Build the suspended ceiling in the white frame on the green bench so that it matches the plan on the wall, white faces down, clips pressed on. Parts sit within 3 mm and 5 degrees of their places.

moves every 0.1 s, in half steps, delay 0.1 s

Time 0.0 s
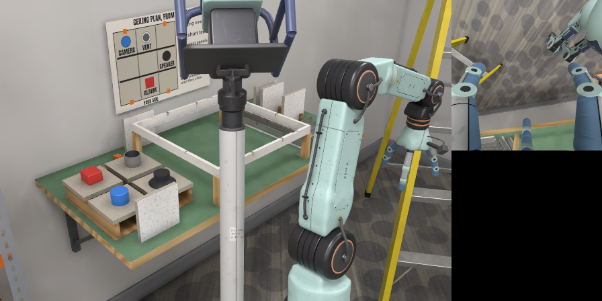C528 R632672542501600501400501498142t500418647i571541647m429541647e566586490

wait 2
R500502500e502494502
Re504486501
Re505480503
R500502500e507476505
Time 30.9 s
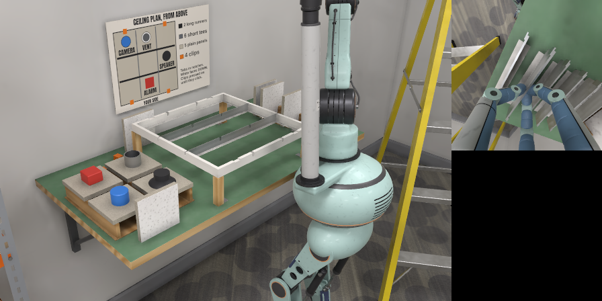C528 R615709704500600500430500571000t500491645i505503645m495503645e597570660

R444420469498474498500
R433420463496468499500
R426422460496464501500
R424428459496464503500
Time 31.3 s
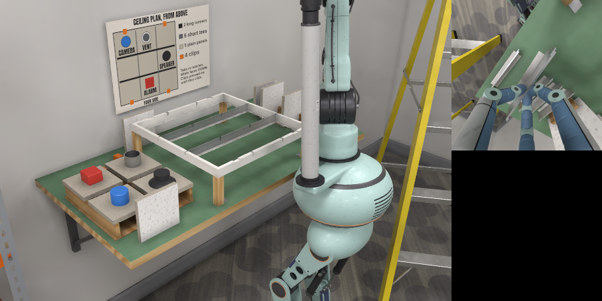C528 R604693698501600499418501558000t500491645i505504645m495503645e591562646

R421434455496464501500
R423444457496464501500
R448464472496476503500
hold
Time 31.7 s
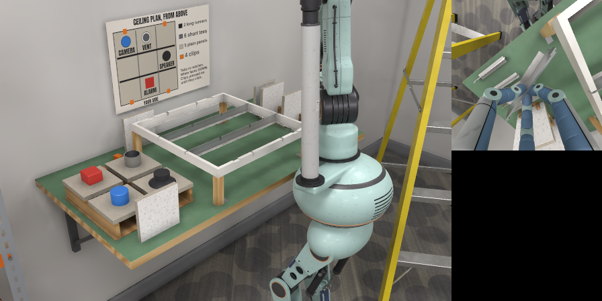C528 R587679688501600498406502534000t500491645i505504645m495503645e585556626

hold
hold
R459490475498484500500
R420482449500470500500
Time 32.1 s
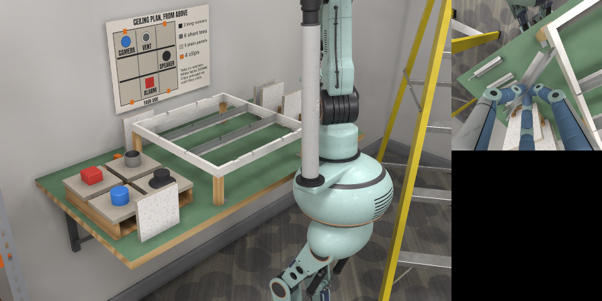C528 R585678687500600497405501530000t500491645i505504645m495503645e585556625

R404486438502464500500
R403494436500462502500
R405500435498462502500
R409502433498464502500
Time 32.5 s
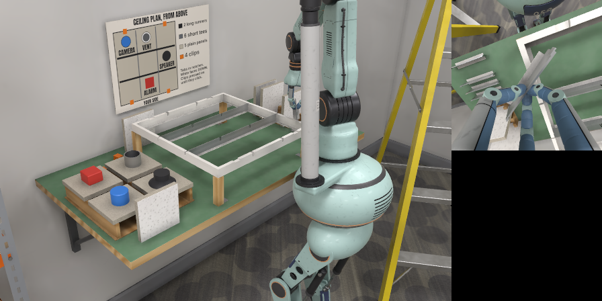C528 R564675672502600498400502503000t500491645i505504645m495503645e587555613

R406500429501464504500
R410500428501464504500
R412498426499464504500
R414496424499464504500
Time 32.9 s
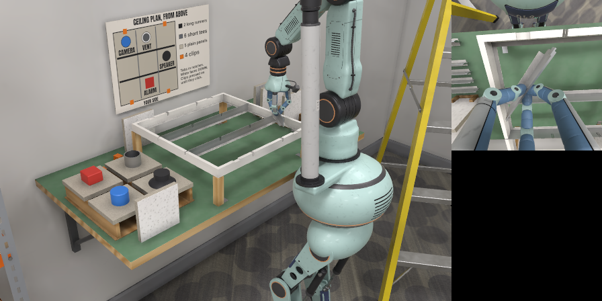C528 R545675657502600499403502476000t500491645i505504645m495503645e589554612

R416492423499466504500
R417490421499468504500
R419488419498468502500
R421490418498468502500
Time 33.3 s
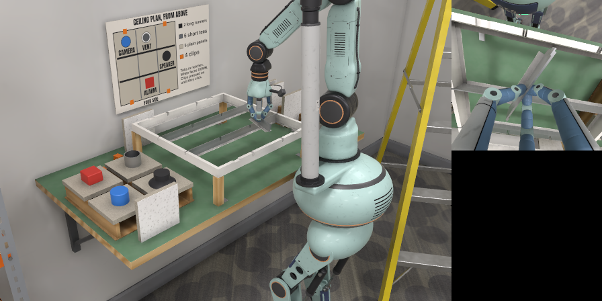C528 R527673640501600500412501453000t500491645i505504645m495503645e587555615

R425494422499470504500
R435500430499474504500
R450512444498480502500
R463524460498486502500
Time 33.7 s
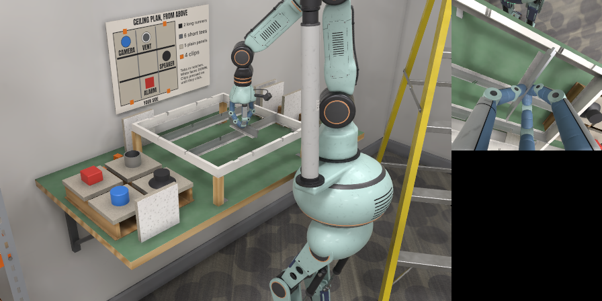C528 R512673623500600501424500435000t500491645i505504645m495504645e578556617

R478532479498492502500
R490532492
R498520498
R500506500
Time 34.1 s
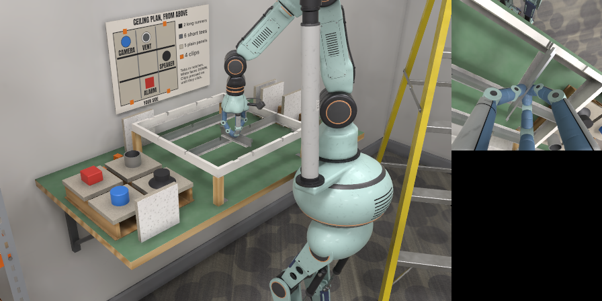C528 R508679619500600500427500431000t500491645i505504645m495503645e572557617

hold
hold
hold
R500504498503498504500
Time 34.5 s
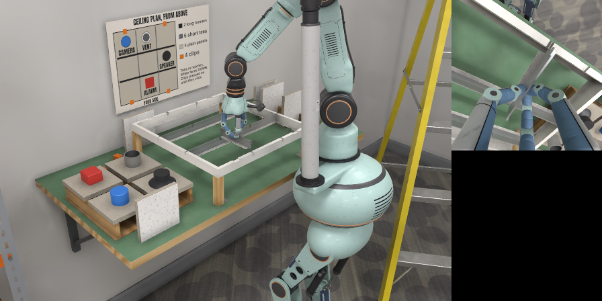C528 R508679619499600500427499432000t500491645i505504645m495503645e572557617

R500506498506496509500
R502510498506496511500
R502510498508498509500
R505508495505500505500
